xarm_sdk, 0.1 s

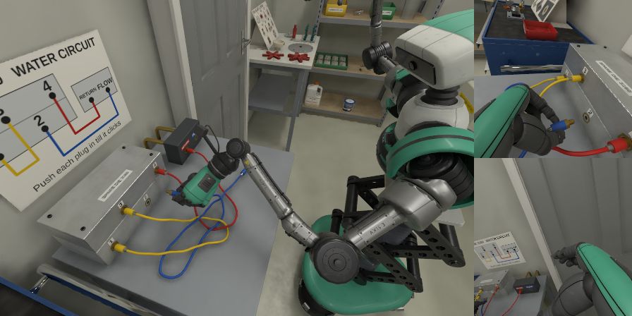R 446 -248 471, 24 82 -52, 97 -17 18, 96, tips 15 -12 123, 21 106 124, 4 106 125, -13 107 122, -28 104 102. L 648 421 88, 72 1 -70, 9 -99 7, 4, tips 17 -32 124, 16 -57 125, 7 -45 63, -10 -43 56, -22 -42 51. Base. Camera 325 718 603, 31 -66 -68, -91 -41 -1
right.set_servo_cartesian([445.5, -248.2, 470.5, 160.8, -56.3, 96.5])
right.set_gripper_position(850)
right.move_thumb(15.0, -12.0, 123.1)
right.move_index(21.1, 105.6, 124.2)
right.move_middle(4.0, 106.2, 125.3)
right.move_ring(-12.5, 106.7, 121.6)
right.move_little(-28.1, 104.4, 102.2)
left.set_servo_cartesian([647.7, 421.0, 87.6, 174.0, -45.5, 9.5])
left.set_gripper_position(35)
left.move_thumb(17.0, -31.9, 124.5)
left.move_index(16.3, -56.8, 125.3)
left.move_middle(6.8, -44.9, 62.8)
left.move_ring(-9.8, -43.2, 56.1)
left.move_little(-21.9, -42.0, 51.0)
base.move(0.0, 0.0, 0.0)

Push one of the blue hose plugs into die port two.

right.set_servo_cartesian([445.5, -248.1, 470.5, 160.8, -56.4, 96.5])
left.set_servo_cartesian([674.8, 437.4, 71.2, 173.5, -43.7, 12.4])
left.set_gripper_position(0)
left.move_thumb(17.0, -55.9, 115.5)
left.move_index(19.9, -34.8, 115.3)
left.move_middle(6.8, -44.9, 62.7)
left.move_ring(-10.0, -43.0, 55.8)
left.move_little(-21.6, -42.0, 51.1)
base.move(0.1, 0.0, 0.0)
